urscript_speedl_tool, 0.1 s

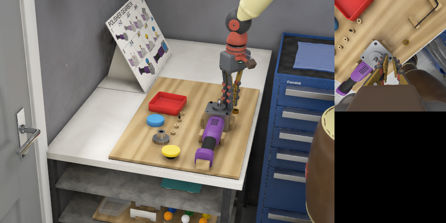R 234 848 1647, 0 100 0, 83 0 56, 14. Base. Camera 943, 1 48 88, 100 -2 0

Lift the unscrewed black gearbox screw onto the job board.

speedl(in_tool([-0.003, 0.002, -0.002, 0.00, 0.00, 0.00]), a=5)
rq_move(228)
set_base([0.000, 0.000, 0.00])
